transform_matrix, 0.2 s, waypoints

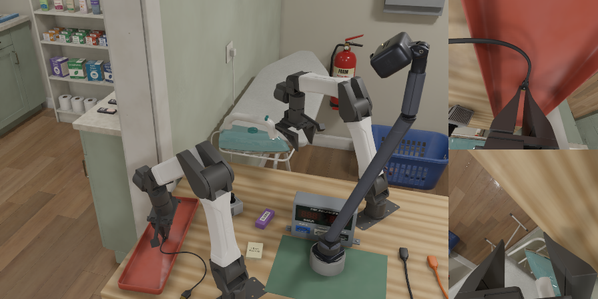R 397 -298 117, 0 -3 -100, -6 100 -3, 75. L 385 321 17, 22 -26 -94, 76 65 0, 10. Camera -627 822 993, 69 -51 -51, -60 -80 -2
right matrix: -0.998 -0.061 -0.004 0.397 -0.060 0.998 -0.028 -0.298 0.005 -0.027 -1.000 0.117; gripper: 0.075
left matrix: -0.610 0.762 0.218 0.385 0.718 0.648 -0.256 0.321 -0.336 0.000 -0.942 0.017; gripper: 0.010

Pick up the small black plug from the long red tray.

left gripper: 0.000
